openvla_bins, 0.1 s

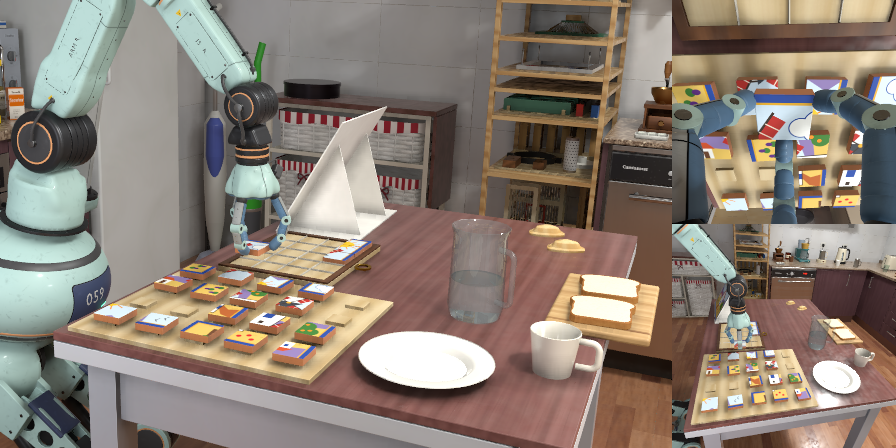R -149 35 1537, -1 96 28, 59 23 -78, 51, tips 0 -35 146, 30 18 146, -27 15 146. Base. Camera 527, 4 -96 -26

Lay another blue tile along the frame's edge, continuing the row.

141 127 137 131 163 136 65 128 128 128 128 128 128 128 128 128 128 128 128
